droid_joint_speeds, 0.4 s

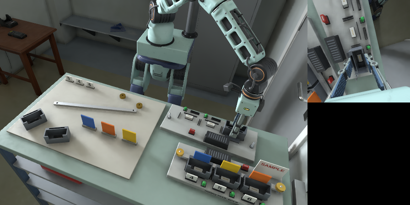R joints -35 49 22 79 -20 55 -23, 421 441 939, 0 0 -100, -100 9 0, 43. Torso joints 406. Base. Camera 1070 285 1616, -69 -20 -70, -32 95 5

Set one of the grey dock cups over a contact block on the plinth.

[0.00, -0.03, 0.00, 0.04, 0.01, 0.00, 0.04, 0.76, 0.000, 0.000, 0.000, 0.000]
